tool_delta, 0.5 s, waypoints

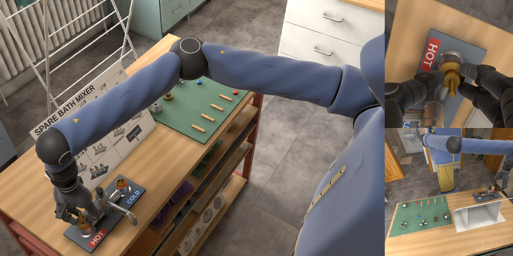R -344 1093 619, 0 100 0, -96 0 28, 18, tips 0 -16 176, 15 23 178, -15 24 178. Base. Camera 1192, -1 74 67, 100 1 0

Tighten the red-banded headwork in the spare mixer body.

R500499500500500497503t500498500i500502500m500502500 B500500500
